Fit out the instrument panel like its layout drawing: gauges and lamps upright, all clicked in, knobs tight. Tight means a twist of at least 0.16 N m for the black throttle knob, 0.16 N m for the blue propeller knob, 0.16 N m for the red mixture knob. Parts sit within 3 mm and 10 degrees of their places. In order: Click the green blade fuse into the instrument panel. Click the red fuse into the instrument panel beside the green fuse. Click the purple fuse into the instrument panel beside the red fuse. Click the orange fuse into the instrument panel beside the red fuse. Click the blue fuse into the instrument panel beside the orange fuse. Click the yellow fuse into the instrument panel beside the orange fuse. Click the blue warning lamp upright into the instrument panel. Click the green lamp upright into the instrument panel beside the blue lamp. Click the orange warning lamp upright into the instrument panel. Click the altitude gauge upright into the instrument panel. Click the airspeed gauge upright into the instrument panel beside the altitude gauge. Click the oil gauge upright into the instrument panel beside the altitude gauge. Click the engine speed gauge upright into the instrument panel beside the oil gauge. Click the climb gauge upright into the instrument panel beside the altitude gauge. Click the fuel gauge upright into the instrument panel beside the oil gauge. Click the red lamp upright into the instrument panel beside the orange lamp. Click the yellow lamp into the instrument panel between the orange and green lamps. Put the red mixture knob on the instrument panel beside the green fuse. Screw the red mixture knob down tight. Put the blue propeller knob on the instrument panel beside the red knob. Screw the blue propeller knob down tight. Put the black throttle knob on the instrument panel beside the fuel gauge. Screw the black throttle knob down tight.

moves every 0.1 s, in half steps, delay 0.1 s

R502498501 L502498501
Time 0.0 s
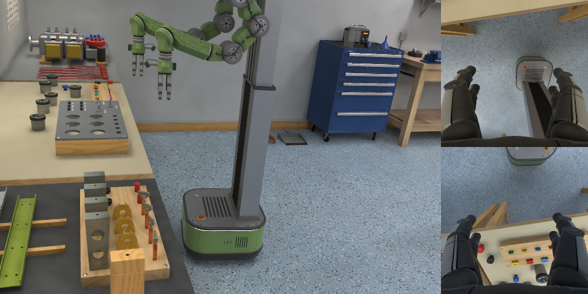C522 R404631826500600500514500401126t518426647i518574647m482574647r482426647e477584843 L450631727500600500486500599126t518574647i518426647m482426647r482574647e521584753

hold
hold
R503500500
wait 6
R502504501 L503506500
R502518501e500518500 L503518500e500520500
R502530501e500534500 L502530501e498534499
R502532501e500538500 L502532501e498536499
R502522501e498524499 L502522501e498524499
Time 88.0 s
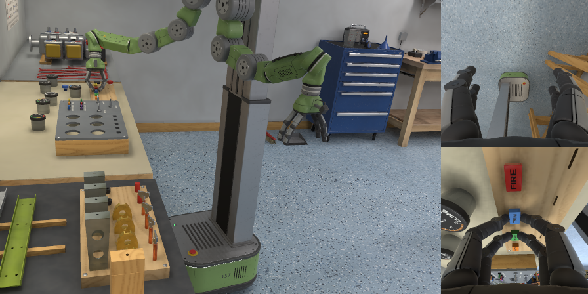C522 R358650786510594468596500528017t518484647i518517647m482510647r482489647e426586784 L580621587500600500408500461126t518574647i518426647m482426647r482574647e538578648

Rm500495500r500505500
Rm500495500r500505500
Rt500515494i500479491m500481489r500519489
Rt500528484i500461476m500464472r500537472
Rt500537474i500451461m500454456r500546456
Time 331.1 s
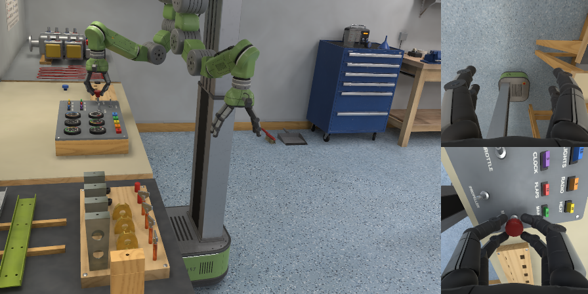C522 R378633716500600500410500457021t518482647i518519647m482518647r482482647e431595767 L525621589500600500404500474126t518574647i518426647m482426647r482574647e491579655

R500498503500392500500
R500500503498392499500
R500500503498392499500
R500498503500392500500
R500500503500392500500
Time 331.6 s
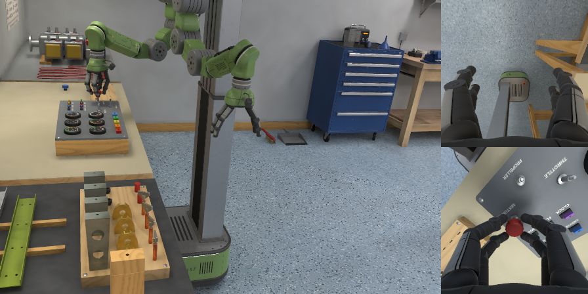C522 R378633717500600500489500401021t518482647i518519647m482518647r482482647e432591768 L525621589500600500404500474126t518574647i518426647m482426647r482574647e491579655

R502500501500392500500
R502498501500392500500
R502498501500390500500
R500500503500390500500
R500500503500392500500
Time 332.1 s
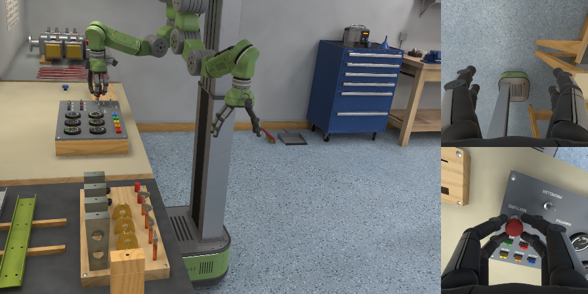C522 R378633716500600500574500432021t518482647i518519647m482518647r482482647e433586769 L525621589500600500404500474126t518574647i518426647m482426647r482574647e491579655

R500500503500392500500
R500498503500392500500
R500500503498392499500
R500500503498392499500
R500500503499392502500
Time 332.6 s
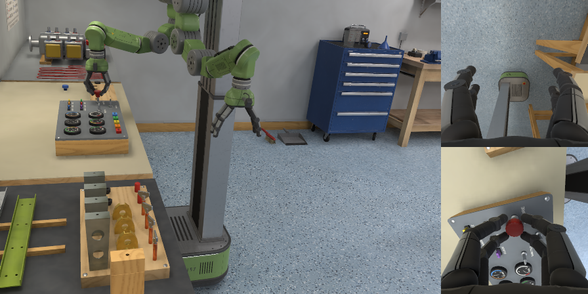C522 R378633717501600500593499537021t518482647i518519647m482518647r482482647e433582769 L525621589500600500404500474126t518574647i518426647m482426647r482574647e491579655

R502498501499392502500
R502498501500392500500
R500498503500392500500
R500498503500392500500e500498500
R500500503500392500500e500508500
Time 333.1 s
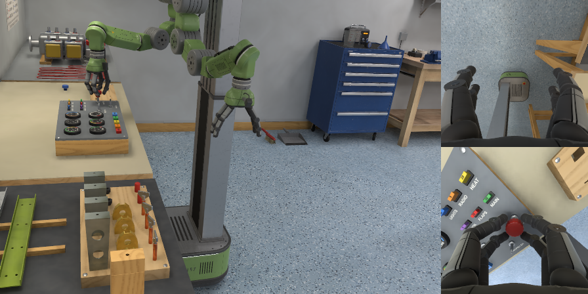C522 R378633716500600501526499596021t518482647i518519647m482518647r482482647e434579769 L525621589500600500404500474126t518574647i518426647m482426647r482574647e491580655

R500500503498390499500
R500498503498392499500
R500500503500392500500
R500500503500398500500
R502498501500438500500
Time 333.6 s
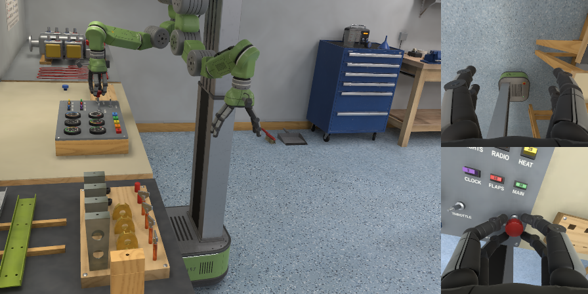C522 R378633717500600501432500574021t518482647i518519647m482518647r482482647e434576770 L525621589500600500404500474126t518574647i518426647m482426647r482574647e492580655

R502498501500478500500
R500500503
Rt500504500i500497500m500497500r500503500
Rt500506500i500495500m500495500r500506500
Rt500507500i500495500m500495500
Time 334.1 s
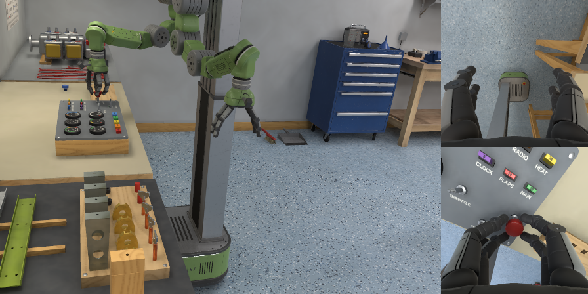C522 R378633717500600501425500566015t518485647i518516647m482516647r482484647e434576770 L525621589500600500404500474126t518574647i518426647m482426647r482574647e492580655

Rt500506500i500495500m500495500r500506500
Rt500501499i500495500m500495500r500506500
Ri500497500m500499500r500501500
Rt500507497i500494497m500493497r500506497
Rt500511496i500489495m500488495r500512494
R502500501499508502500t500511496i500489495m500488495
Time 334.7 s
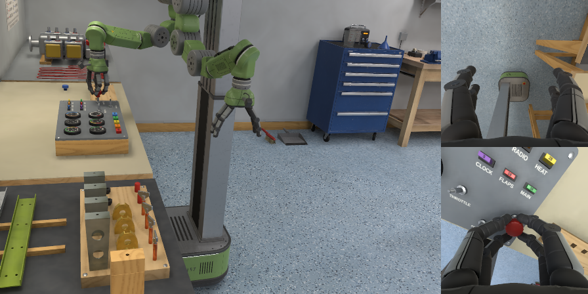C522 R378633716500600501426500567005t519490646i518511646m482511646r482490646e434576770 L525621589500600500404500474126t518574647i518426647m482426647r482574647e492580655

R500498503499546502500r500511495
R500498503500586500500
R500498503500604500500i500489495m500489495r500511495
R500498503500608500500t499509496i500488494m500487494r500513494
R500498503500608500500t499510495i500486493m500486493r500514493
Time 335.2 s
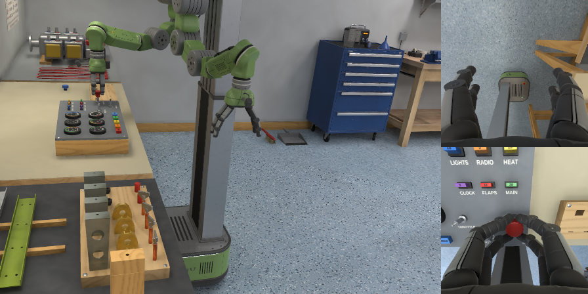C522 R378633716500600500490500600002t519492646i518510646m482510646r482490646e434580770 L525621589500600500404500474126t518574647i518426647m482426647r482574647e492580655

R500498503500608500500t499511495i500486493m500485493r500515493
R500498503499608502500
R500498503500608500500
R500498503500608500500
R500498503500608500500
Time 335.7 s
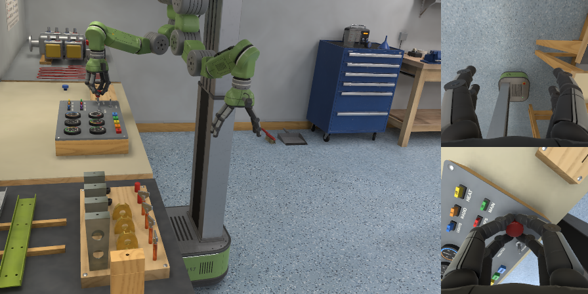C522 R378633716500600500586500552001t519493646i518510645m482509645r482491646e433585769 L525621589500600500404500474126t518574647i518426647m482426647r482574647e492580655

R500498503500608500500
R500498503500608500500
R502498501500608500500
R502496501500606500500
R500496503501606498500
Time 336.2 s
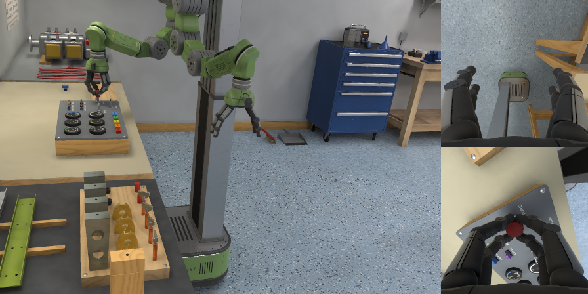C522 R378633716500600500593500463001t519493646i518510645m482509645r482491646e432590768 L525621589500600500404500474126t518574647i518426647m482426647r482574647e491580655

R500498503501608498500
R502498501500608500500
R502496501500608500500
R500496503500608500500e498502499
R500496503500608500500e502494501
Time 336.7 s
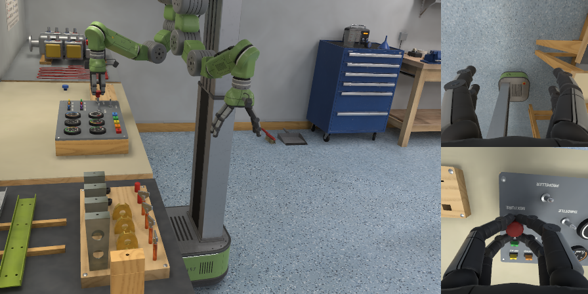C522 R378633717500600500517500402001t520493646i518510645m482509645r482491646e431594767 L524621589500600500404500474126t518574647i518426647m482426647r482574647e491580655

R502496501500608500500e502494501
R502496501500608500500
R502496501500608500500e498502499
R502496501500608500500e500498500
R502496501500608500500
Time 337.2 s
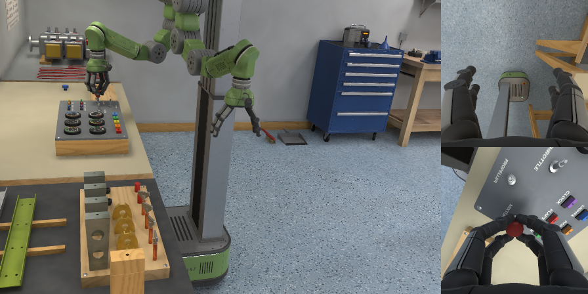C522 R378633717501600500419501442001t519493646i518510645m482509645r482491646e431594767 L524621589500600500404500474126t518574647i518426647m482426647r482574647e491579655

R500496503499608502500e497508498
R500496503499608502500
R502496501500600500500
R502496501500562500500
R500496503500522500500
